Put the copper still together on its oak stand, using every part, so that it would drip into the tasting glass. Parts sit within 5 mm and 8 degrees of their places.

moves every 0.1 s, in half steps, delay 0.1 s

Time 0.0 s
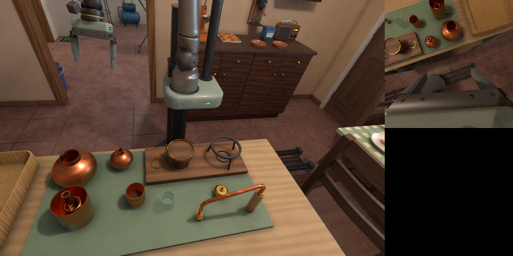C541 R423576410496595469400498504110e495499482

hold
R509496496
R521488487500498500500
R541490476502488500500
R561502465504478499500
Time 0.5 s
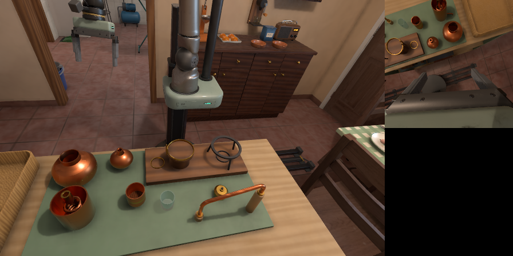C541 R427574408497595469400497502110e496499482

R567510461504470501500
R558512468504466501464
R551512471504464501500
R547514474504464501500
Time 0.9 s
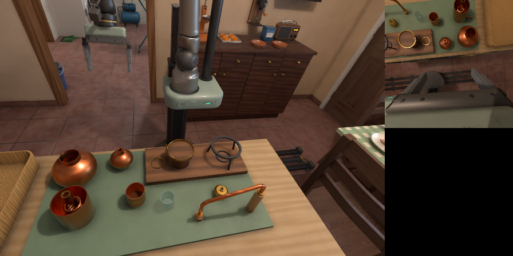C541 R440577400503596473402497478095e497498482

R547514474504464501500
R545516475506464501500
R543516475504464501500
R543516475504464501500
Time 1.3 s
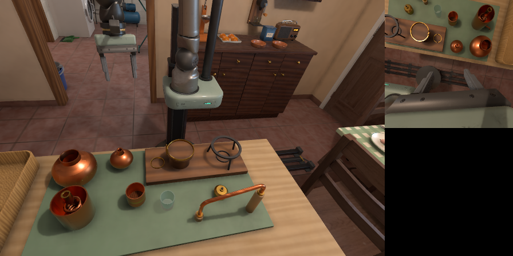C541 R451580394509597479413498452074e496499478

R546518477504464501500
R545518475505464503500
R544518477503464503500
R542518478503464503500
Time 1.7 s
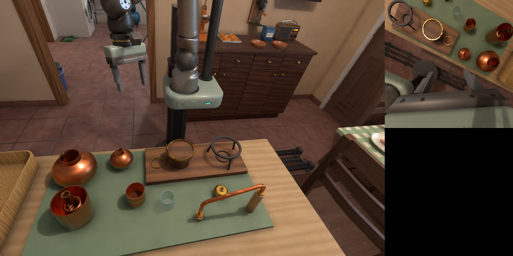C541 R461584389513598485430498429074e495499474

R541518476503464503500
R543520475503464503500
R543520475503464503500
R541520476503464503500
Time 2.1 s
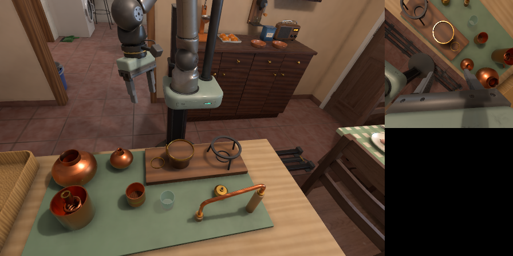C541 R471588383513599491453498412074e494500469

R541520476501464504500
R541520476501464506500
R541520476501466506500
R541522476501466504500
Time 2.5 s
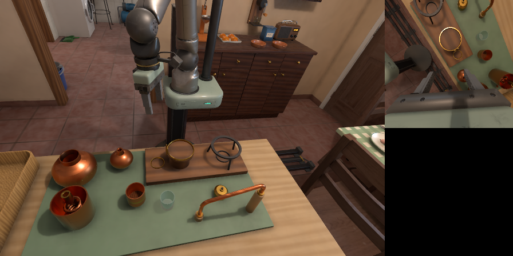C541 R480593378511599496479499402074e493502463

R541522476501464504500
R540522476499464506500
R541522474499464504500
R541522476499464504500
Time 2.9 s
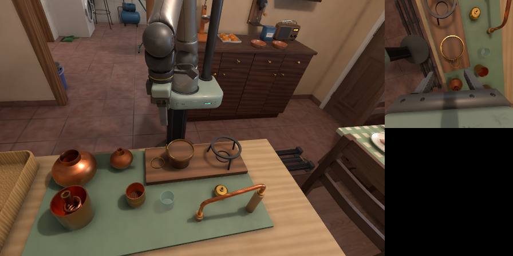C541 R489598372508600499507499400074e493504456

R539522474499464504500
R541520476499464504500e497512470
R539522474499464504500
R539524474497464505500
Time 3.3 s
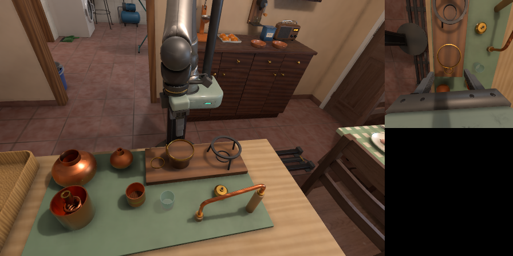C541 R499603366504600501535499406074e493506449

R541524474497464505500
R541522476497464505500
R539524474497464505500
R539524474497464505500
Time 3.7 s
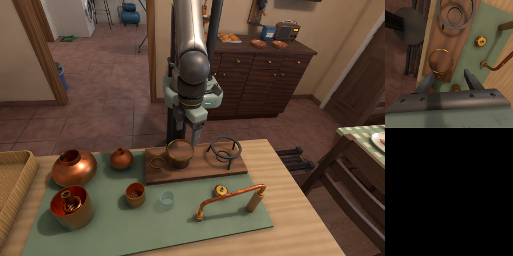C541 R508608361500600499560499420074e494510442

R541524474497464503500
R539524474497464503500
R539524474497464503500
R541526474495464503500
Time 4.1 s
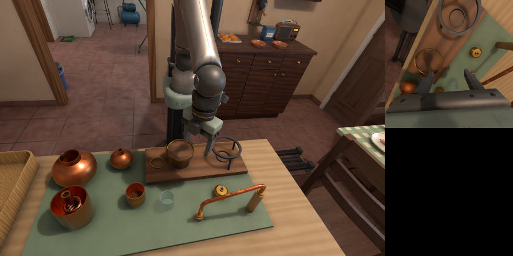C541 R516613355498600497580500440074e496514435

R541526474495464503500
R539526474497464503500
R539526474494466501500
R539528474494464501500e501524471
